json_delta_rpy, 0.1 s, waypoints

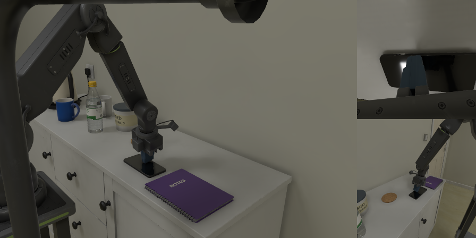R 437 117 25, 18 21 -96, 3 -98 -20, 0. Camera -112 -591 464, 66 68 -32, 72 -69 3

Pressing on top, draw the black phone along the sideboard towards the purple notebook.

{"arm": {"position": {"x": -6.1, "y": 0.1, "z": -6.0}, "rotation": {"roll": -0.3, "pitch": 0.6, "yaw": 0.0}}}
